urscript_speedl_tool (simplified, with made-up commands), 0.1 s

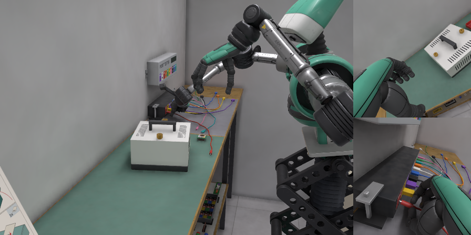R -19 515 1678, -37 86 35, 30 -25 92, 1, tips 15 35 106, 18 57 110, 7 44 67, -10 40 59, -22 39 54. L 109 231 996, 0 100 0, 97 0 -23, 61, tips 15 -9 125, 21 -85 126, 4 -85 125, -12 -86 122, -27 -87 110. Base. Camera 538, 0 30 95, 100 -1 0

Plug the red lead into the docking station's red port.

right: speedl(in_tool([-0.022, 0.009, 0.001, -0.11, 0.17, -0.10]), a=5)
right: rq_move(235)
right: set_thumb([0.010, -0.019, 0.000])
right: set_index([-0.010, 0.049, -0.010])
right: set_middle([0.000, 0.000, 0.026])
right: set_ring([0.001, 0.000, 0.020])
right: set_little([-0.007, -0.006, 0.025])
left: speedl(in_tool([0.000, 0.000, 0.000, 0.00, 0.00, 0.00]), a=5)
left: rq_move(94)
left: set_thumb([0.000, 0.000, 0.000])
left: set_index([0.000, 0.000, 0.000])
left: set_middle([0.000, 0.000, 0.000])
left: set_ring([0.000, 0.000, 0.000])
left: set_little([0.000, 0.000, 0.000])
set_base([0.000, 0.000, 0.00])
